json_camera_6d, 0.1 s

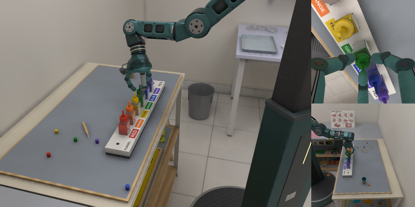R -65 -63 1184, -1 82 57, -34 -54 77, 34, tips 0 -25 152, 22 13 153, -22 13 152. Base. Camera 706, -1 -84 -54
{"arm": {"position": [-0.065, -0.063, 1.184], "rotation": [-0.941, 0.188, -0.280, -0.337, -0.541, 0.771], "gripper": 0.034, "thumb": [0.000, -0.025, 0.152], "index": [0.022, 0.013, 0.153], "middle": [-0.022, 0.013, 0.152]}, "base": [0.000, 0.000, 0.000]}

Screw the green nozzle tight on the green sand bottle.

{"arm": {"position": [-0.065, -0.060, 1.186], "rotation": [-0.667, 0.406, -0.625, -0.745, -0.392, 0.540], "gripper": 0.034, "thumb": [0.000, -0.026, 0.152], "index": [0.021, 0.013, 0.152], "middle": [-0.022, 0.013, 0.152]}, "base": [0.000, 0.000, 0.000]}
